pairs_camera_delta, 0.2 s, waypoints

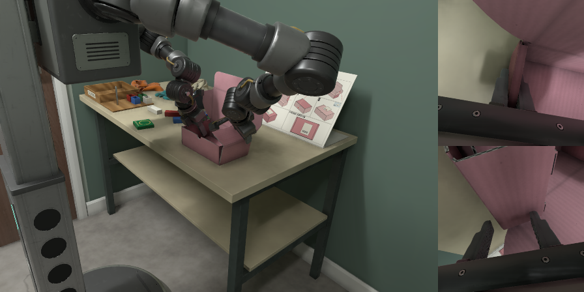R 80 -43 1109, 15 37 92, -56 -74 38, 58. L -66 -56 1281, 35 65 67, 66 34 -67, 9. Base. Camera 521, 3 -91 -42

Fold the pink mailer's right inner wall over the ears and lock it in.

R: position x=+1 y=+2 z=+1 rotation rx=-0.2 ry=-0.2 rz=+0.2 grip=-1 | L: position x=+1 y=+6 z=+5 rotation rx=+1.1 ry=+0.3 rz=-1.1 grip=-2 | base forward=+0 left=+0 turn_left=+0.0
